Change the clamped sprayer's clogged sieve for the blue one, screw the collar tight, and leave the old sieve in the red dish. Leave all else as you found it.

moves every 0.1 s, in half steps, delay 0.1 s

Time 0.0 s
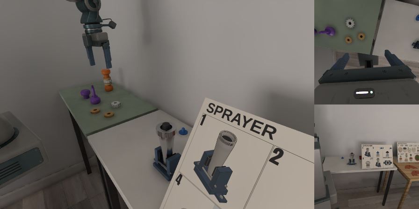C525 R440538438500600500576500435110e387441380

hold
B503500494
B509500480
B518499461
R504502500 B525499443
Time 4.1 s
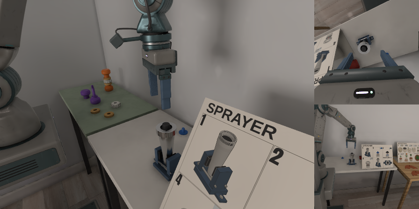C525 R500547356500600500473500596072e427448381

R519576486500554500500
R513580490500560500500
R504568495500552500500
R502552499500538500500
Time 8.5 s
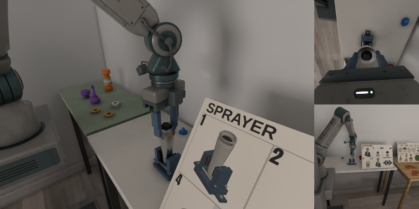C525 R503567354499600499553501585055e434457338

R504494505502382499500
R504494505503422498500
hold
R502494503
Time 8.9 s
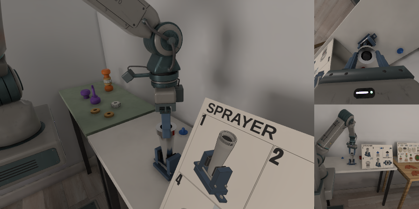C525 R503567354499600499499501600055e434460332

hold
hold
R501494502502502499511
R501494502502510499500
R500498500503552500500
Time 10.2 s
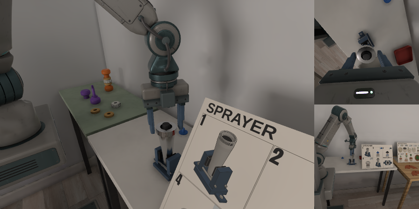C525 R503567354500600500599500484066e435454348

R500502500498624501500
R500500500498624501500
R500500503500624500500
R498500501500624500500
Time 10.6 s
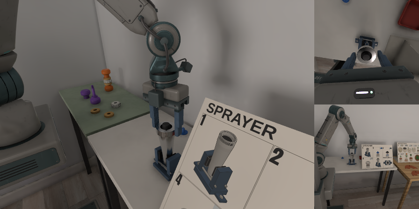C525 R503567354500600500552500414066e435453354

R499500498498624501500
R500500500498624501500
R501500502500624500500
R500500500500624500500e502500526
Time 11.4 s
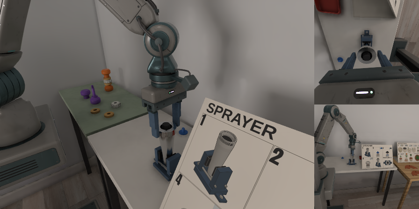C525 R503567354500600500412500453066e437453368

R500500500500626500500
R500500500500624500500
R500500500498624501500e506504528
R499500498498624501500
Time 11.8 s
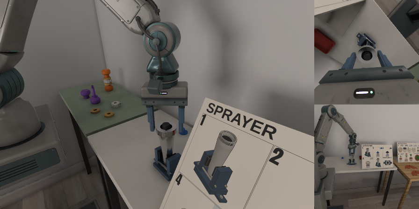C525 R503567354500600500412500547066e438453374

R500500500497624500500
R501500502499624498500
R501500502499624498500
R499500498500624500500
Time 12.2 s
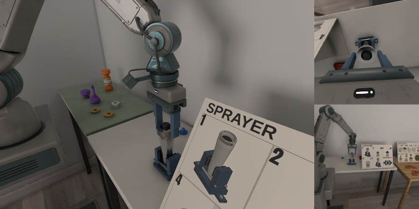C525 R503567354500600500468500595066e439455381

R500500500498616501500
R500500500500576500500
R500500500500532500500
R499500498
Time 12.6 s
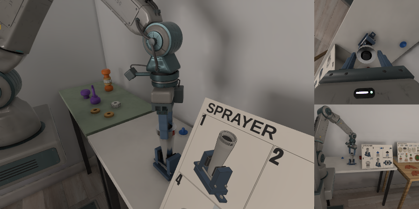C525 R503567354500600500523500597066e440457387

hold
hold
R500500500500498500474
R500500500500490500500
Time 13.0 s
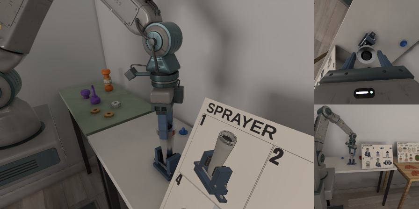C525 R503567354500600500523500597055e440457387

R500500500500450500500
R500500500500406500500e493488463
R500500500500380500500
R500500500500376500500
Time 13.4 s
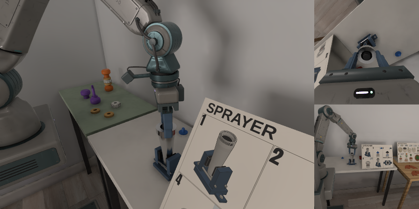C525 R503567354500600500470500595055e439455381

R500500500502376499500
R500500500503374500500
R500500500501374502500
R500500500501376502500
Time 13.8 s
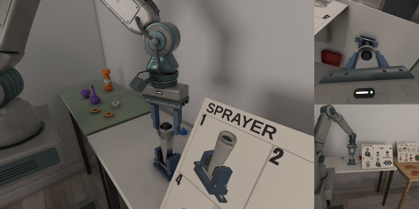C525 R503567354500600499404501528055e438453374

R500500500501376502500
R502500499501376502500
R502500499501376502500
R502502499501376502500
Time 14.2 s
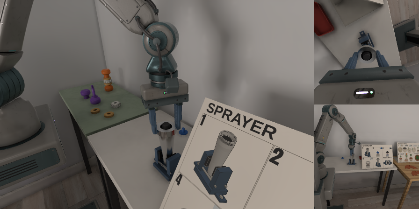C525 R503567354500600500416500445055e437452368

R502502499501376502500
R502500499501374502500
R502500499500374500500
R503500500502376499500e496502461
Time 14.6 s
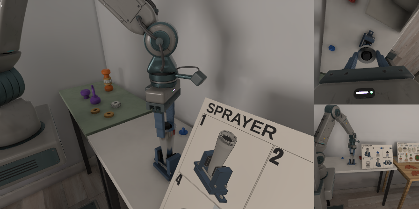C525 R503567354500600500477500403055e436452361

R503500500502376499500
R503500500502376499500
R503500500502376499500
R502500503502376499500
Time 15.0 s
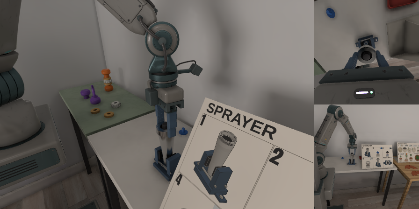C525 R503567354500600499559500419055e435453354

R502500503502374499500
R502500503502374499500
R502500503502376499500
R502500503502376499500
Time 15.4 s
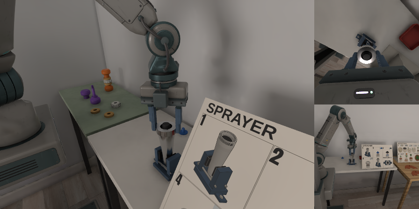C525 R503567354500600499600500493055e435454348

R502500503502376499500
R501500502502374499500e497514452
R500500503502374499500
R500500503502376499500
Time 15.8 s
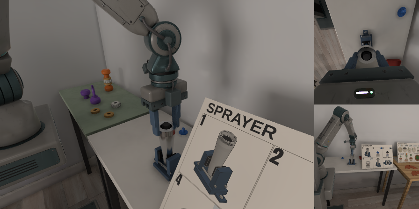C525 R503567354500600499561501579055e434456339

R500500503502376499500
R500500503502384499500
R500500500502424499500
R500500500502468499500
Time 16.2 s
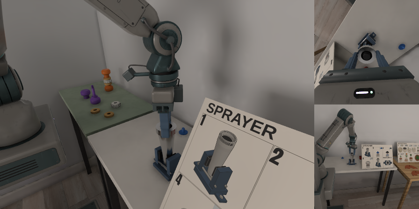C525 R503567354500600499502501600055e434459332

hold
hold
R500500500503502500511
R500500500501512502500
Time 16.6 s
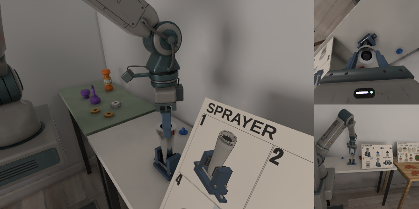C525 R503567354500600500500500600066e434459332

R500500500501550502500
R501500502500594500500
R500500503500620500500
R498500501500624500500
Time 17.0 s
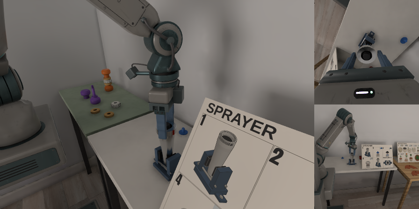C525 R503567354500600500560500580066e434457337

R500500500500624500500
R500500500498624501500
R500500500500624503500e502492533
R500500500500624500500
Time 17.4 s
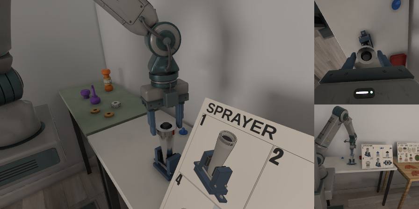C525 R503567354500600500599500517066e435454346

R499500498500624500500
R498500501498624501500
R500500500500624503500
R501500502500624500500
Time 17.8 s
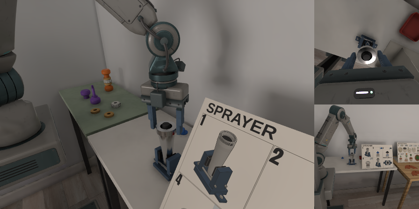C525 R503567354500600500569500428066e435453353

R500500500500624500500
R500500500498624501500
R500500500498624501500e505498526
R500498500500624500500
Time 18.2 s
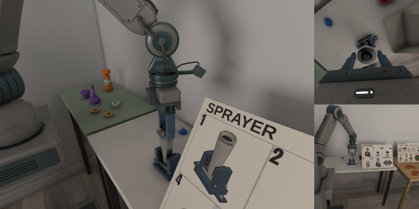C525 R503567354500600500501500400066e436452360

R499498498500626500500
R500500500500626500500
R501502502498624501500
R500500500498624501500
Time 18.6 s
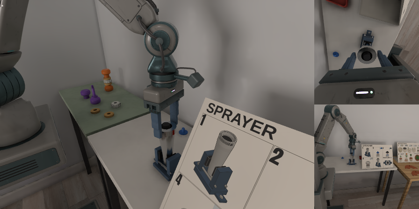C525 R503567354500600500424500435066e437452366

R499498498500624500500
R499500498499624498500
R500500500500624500500
R501500502498624501500e506504528
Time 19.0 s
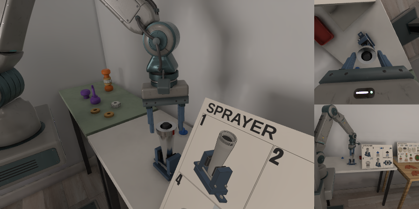C525 R503566354500600500404500527066e438453373

R500500500498624501500
R500500500499624498500
R500500500499624498500
R500500500499624498500
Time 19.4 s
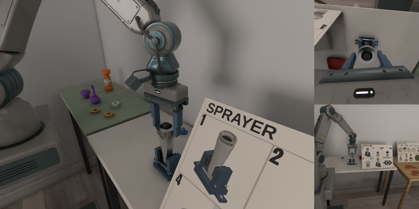C525 R503566354500600500458500591066e439454379

R500500500500624500500
R500500500500616500500
R500500500498576501500
R500500500498532501500
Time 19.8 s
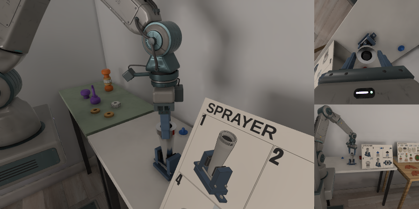C525 R503566354500600500523500597066e440456386

hold
hold
hold
R499500498500498500474
R499500498500490500500
